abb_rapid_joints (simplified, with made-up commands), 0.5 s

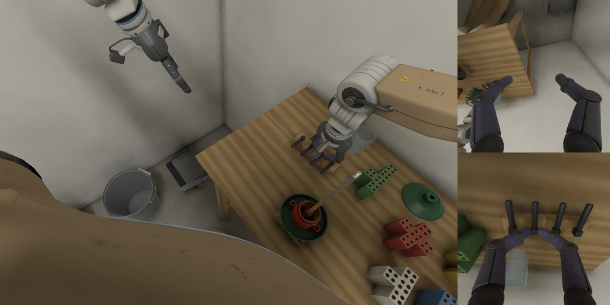R joints 85 -7 -117 53 -66 -1 91, 481 -107 38, 17 -10 -98, 47 88 0, 8, tips 0 -12 146, 0 13 146. L joints 108 58 -98 114 -73 5 18, 421 306 232, 27 -22 -94, 64 77 1, 74, tips 0 46 146, 0 -45 147. Torso joints 563. Base. Head 23 60. Camera 79 29 595, 46 20 -87, 39 -92 0
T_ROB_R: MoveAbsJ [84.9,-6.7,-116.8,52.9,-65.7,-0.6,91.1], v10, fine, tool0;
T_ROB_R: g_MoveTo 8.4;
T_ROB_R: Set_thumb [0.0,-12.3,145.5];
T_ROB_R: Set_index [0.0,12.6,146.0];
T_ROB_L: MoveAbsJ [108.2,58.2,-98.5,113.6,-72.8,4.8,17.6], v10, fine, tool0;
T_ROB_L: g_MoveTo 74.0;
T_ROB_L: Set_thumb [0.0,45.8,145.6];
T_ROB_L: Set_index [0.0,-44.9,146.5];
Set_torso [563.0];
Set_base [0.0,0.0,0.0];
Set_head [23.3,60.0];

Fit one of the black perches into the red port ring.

T_ROB_R: MoveAbsJ [86.5,-5.7,-115.5,55.4,-67.2,-0.9,92.1], v20, fine, tool0;
T_ROB_R: g_MoveTo 0.0;
T_ROB_R: Set_thumb [0.0,-2.2,141.7];
T_ROB_R: Set_index [0.0,-2.2,140.1];
T_ROB_L: MoveAbsJ [108.3,58.2,-98.5,113.8,-72.8,4.8,17.7], v10, fine, tool0;
T_ROB_L: g_MoveTo 74.5;
T_ROB_L: Set_thumb [0.0,46.5,145.5];
T_ROB_L: Set_index [0.0,-45.1,146.5];
